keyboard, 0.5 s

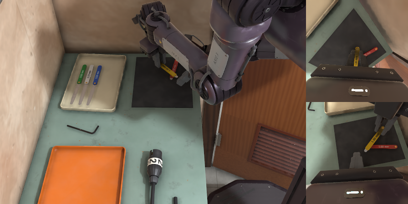R 70 850 877, -57 82 9, 15 0 99, 0. L 3 848 971, 9 99 8, 77 -12 63, 13. Base. Camera 895, -2 73 68, 100 3 0

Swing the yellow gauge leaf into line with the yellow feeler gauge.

R> a3 f2 L> w3 q1 x4
